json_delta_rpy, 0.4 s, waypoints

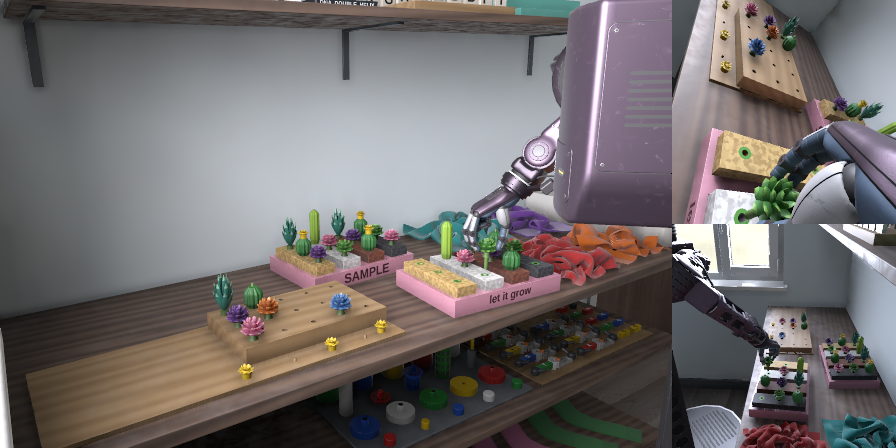R 197 -414 900, 0 0 -100, 98 22 0, 31, tips 12 16 105, 20 60 105, 5 61 105, -9 36 47, -18 35 43. Base. Camera 198 674 1227, 26 -93 -26, -96 -27 -2

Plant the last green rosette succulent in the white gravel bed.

{"arm": {"position": {"x": -1.1, "y": 0.6, "z": -8.7}, "rotation": {"roll": 0.3, "pitch": 0.3, "yaw": 0.4}, "grip": 0.21, "thumb": {"thumb_x": 1.6, "thumb_y": 15.6, "thumb_z": -3.7}, "index": {"index_x": -0.9, "index_y": -7.9, "index_z": -2.2}, "middle": {"middle_x": 0.7, "middle_y": -7.9, "middle_z": -2.4}, "ring": {"ring_x": -0.2, "ring_y": -0.6, "ring_z": -0.4}, "little": {"little_x": 0.6, "little_y": -0.9, "little_z": -0.1}}, "base": {"forward": -0.3, "left": -0.1, "turn_left": 0.0}}
